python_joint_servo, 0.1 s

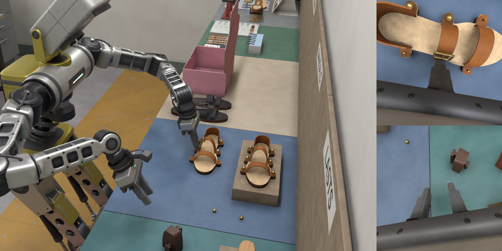R joints 74 78 -76 126 -113 67 42, 437 -289 136, 49 9 -87, 17 -98 0, 33. L joints 65 38 -75 100 -122 84 60, 491 148 39, 26 -1 -97, 0 -100 0, 0. Torso joints 360. Base. Camera 743 -1198 965, -18 83 -53, 98 22 2
right.servo_j([1.283, 1.354, -1.324, 2.206, -1.979, 1.177, 0.735])
right.gripper.move(0.033)
left.servo_j([1.136, 0.655, -1.313, 1.745, -2.133, 1.475, 1.043])
left.gripper.move(0.000)
torso.move(0.360)
base.move(0.000, 0.000, 0.000)

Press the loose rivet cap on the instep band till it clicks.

right.servo_j([1.287, 1.355, -1.321, 2.208, -1.974, 1.182, 0.734])
left.servo_j([1.149, 0.655, -1.306, 1.746, -2.107, 1.498, 1.037])
torso.move(0.358)
